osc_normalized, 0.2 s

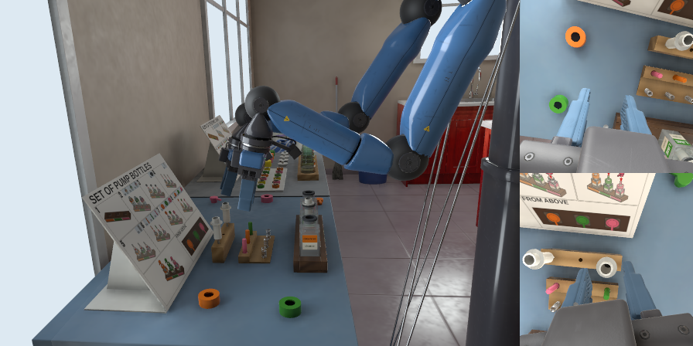R 651 -30 164, 34 8 -94, 26 -97 0, 40. L 553 216 210, 21 0 -98, 0 -100 0, 40. Base. Camera 416 1052 499, 12 -96 -26, -99 -11 -5

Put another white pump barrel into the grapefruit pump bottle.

[0.002, 0.003, -0.080, -0.007, 0.000, 0.000, 0.14, 0.000, 0.000, 0.000, 0.000, 0.000, 0.000, 0.14, 0.000, 0.000, 0.000]
